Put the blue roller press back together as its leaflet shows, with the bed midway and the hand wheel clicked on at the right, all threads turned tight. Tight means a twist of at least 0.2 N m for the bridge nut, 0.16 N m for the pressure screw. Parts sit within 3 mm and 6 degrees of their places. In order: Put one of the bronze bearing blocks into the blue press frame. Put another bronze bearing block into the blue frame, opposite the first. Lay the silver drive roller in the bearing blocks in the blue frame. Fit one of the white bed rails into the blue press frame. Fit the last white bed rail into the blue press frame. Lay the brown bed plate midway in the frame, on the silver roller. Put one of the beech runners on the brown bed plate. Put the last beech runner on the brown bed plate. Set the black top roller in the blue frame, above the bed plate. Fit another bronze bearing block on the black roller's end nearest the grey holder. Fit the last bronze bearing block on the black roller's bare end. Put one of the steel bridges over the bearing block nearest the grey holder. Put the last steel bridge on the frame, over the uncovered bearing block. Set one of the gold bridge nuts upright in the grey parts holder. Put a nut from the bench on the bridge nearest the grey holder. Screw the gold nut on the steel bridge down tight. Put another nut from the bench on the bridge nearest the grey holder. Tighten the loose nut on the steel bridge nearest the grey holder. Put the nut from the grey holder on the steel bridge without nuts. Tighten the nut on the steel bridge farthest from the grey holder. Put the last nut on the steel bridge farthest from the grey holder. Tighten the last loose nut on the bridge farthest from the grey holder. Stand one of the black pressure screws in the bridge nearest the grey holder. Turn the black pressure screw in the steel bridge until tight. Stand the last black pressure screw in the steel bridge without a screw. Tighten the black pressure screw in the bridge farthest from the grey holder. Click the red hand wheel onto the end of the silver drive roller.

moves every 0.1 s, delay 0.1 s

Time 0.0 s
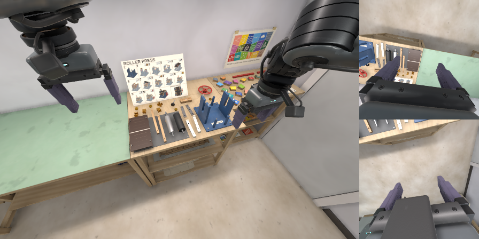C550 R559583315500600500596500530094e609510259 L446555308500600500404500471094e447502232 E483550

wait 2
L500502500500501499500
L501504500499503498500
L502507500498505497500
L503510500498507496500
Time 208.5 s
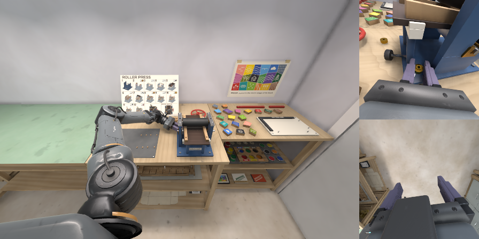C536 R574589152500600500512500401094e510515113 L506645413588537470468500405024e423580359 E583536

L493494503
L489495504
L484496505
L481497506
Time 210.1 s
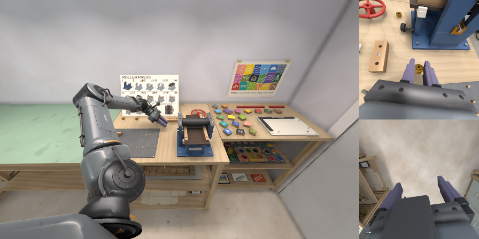C536 R574589152500600500512500401094e510515113 L476638419572568486482499402024e418554353 E583536

L486501500501496514500
L485502499501496515500
L485503499501496516500
L485503499501496517500
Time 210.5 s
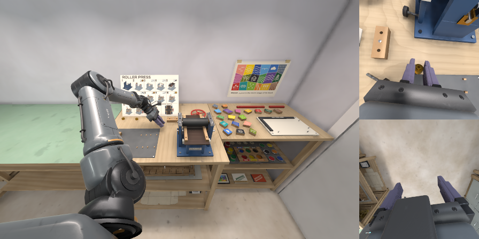C536 R574589152500600500512500401094e510515113 L470639419556582491489497401024e424543352 E583536

L485504498500495518500
L485504498500495518500
L487504498500496517500e523486500
L488504497500497515500
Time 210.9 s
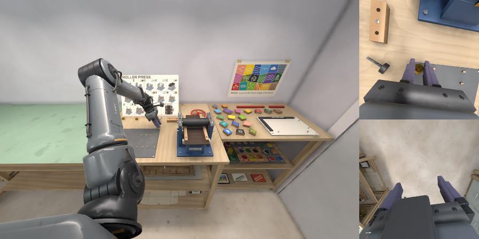C536 R574589152500600500512500401094e510515113 L463641418533594495497496400024e434533351 E583536

L488503497500497515500
L488502498500496515500
L489502498500496514500
L489503498500497514500
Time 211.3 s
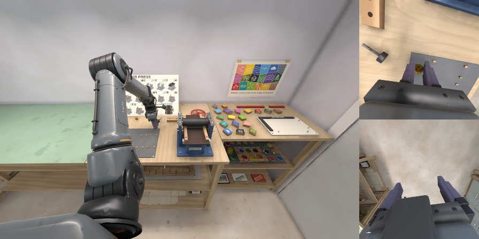C536 R574588152500600500512500401094e510515113 L458642417511599496503496400024e444528351 E583536

L488503498500497514500
L488502498500496514500
L489502497500496515500
L489502497500497515500
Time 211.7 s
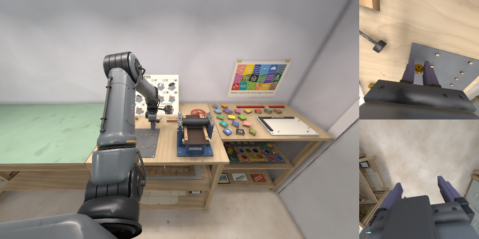C536 R574588152500600500512500401094e510515113 L452643416490599496510497400024e455527353 E583536

L489502498500497513500
L490503498500497511500
L493505499500498508500
L497507499500499505500
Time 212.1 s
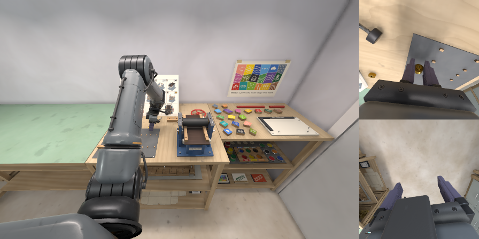C536 R574588152500600500512500401094e510515113 L448645415471596496514500401024e465529354 E583536

L499509499
L499510500
L500508501
L500505500
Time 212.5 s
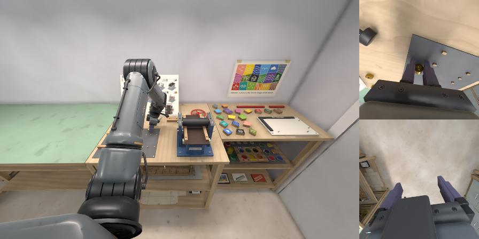C536 R574588152500600500512500401094e510515113 L447649415469595495515500401024e467532356 E583536

hold
hold
hold
L500500500500500500514
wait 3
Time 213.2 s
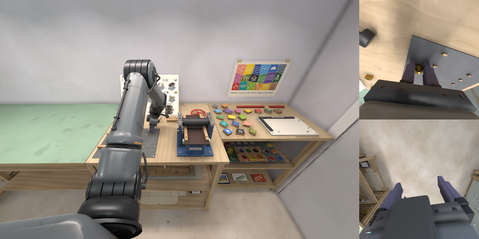C536 R574588152500600500512500401094e510515113 L447649415469595495515500401024e467532356 E583536

hold
hold
hold
hold
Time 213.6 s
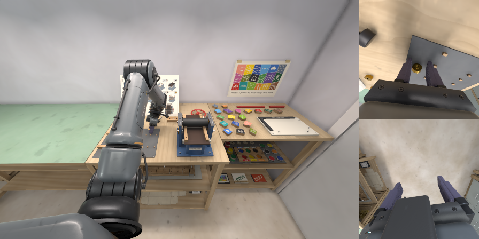C536 R574588152500600500512500401094e510515113 L447649415469595495515500401038e467532356 E583536

hold
hold
L502493500500500498500
L503487500501500495500
